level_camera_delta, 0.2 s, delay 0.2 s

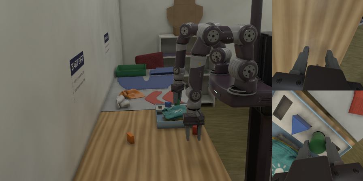R 254 647 1834, -6 100 4, 63 0 78, 39. L 245 625 1219, 0 100 -1, 100 0 -2, 43. Base. Camera 734, -2 29 96, 100 5 0

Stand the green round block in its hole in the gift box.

R500508500500500500496 L500500500 B500500500
